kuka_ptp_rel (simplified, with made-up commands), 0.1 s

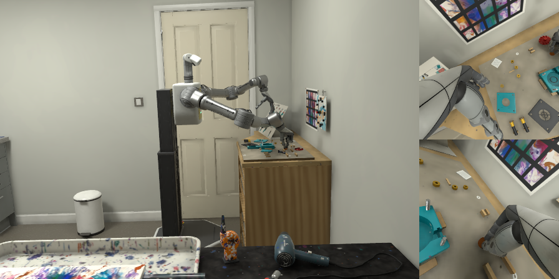R joints 60 40 -73 95 44 -51 46, 713 -70 919, 0 0 -100, 86 52 0, 0, tips 17 40 134, 18 59 136, 7 47 74, -11 44 65. L joints 61 62 -42 114 81 -100 71, 599 256 1134, -43 -14 -89, -88 -14 45, 104, tips 9 10 133, 25 -112 135, 7 -113 135, -11 -113 131. Torso joints 796. Base. Camera 313 -2492 1437, -5 98 -18, 100 4 -4

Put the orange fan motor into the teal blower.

R: PTP_REL {A1 1.00, A2 0.67, A3 -0.07, A4 0.97, A5 0.89, A6 -0.59, A7 0.34}
